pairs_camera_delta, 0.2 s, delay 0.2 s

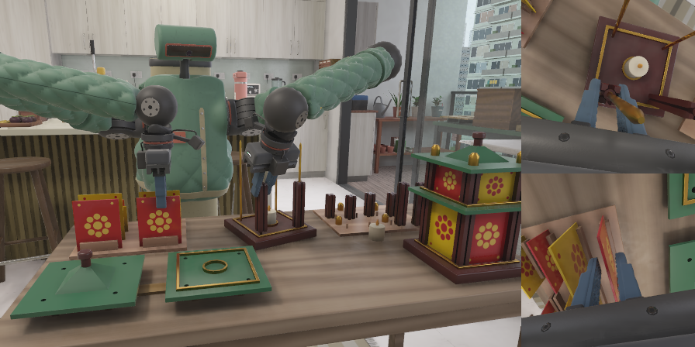R -221 61 828, -1 98 22, 20 22 -95, 20. L 2 37 850, -23 78 59, 87 -11 48, 21. Camera 1115, 1 -98 -22

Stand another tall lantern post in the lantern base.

R: position x=+0 y=+0 z=+0 | L: position x=+0 y=+9 z=+2 rotation rx=-0.1 ry=+0.0 rz=+0.0 grip=-21
